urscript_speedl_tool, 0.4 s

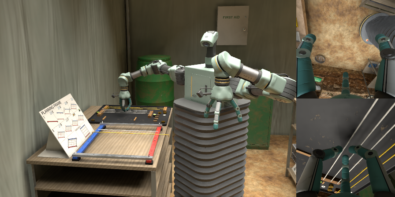R -193 686 2285, 0 100 0, 15 0 99, 18, tips 0 -17 147, 15 9 147, -15 8 147. L 292 415 1201, 0 100 0, -56 0 83, 142, tips 0 82 147, 71 -41 147, -71 -41 147. Base. Camera 743, 0 26 97, 100 2 0

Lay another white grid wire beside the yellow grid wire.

speedl(in_tool([0.000, 0.001, 0.053, 0.00, 0.00, 0.00]), a=5) # right
rq_move(222) # right
set_thumb([0.000, 0.000, 0.000]) # right
set_index([0.000, 0.000, 0.000]) # right
set_middle([0.000, 0.000, 0.000]) # right
speedl(in_tool([0.000, 0.000, 0.000, 0.00, 0.00, 0.00]), a=5) # left
rq_move(0) # left
set_thumb([0.000, 0.000, 0.000]) # left
set_index([0.000, 0.000, 0.000]) # left
set_middle([0.000, 0.000, 0.000]) # left
set_base([0.000, 0.000, 0.000])
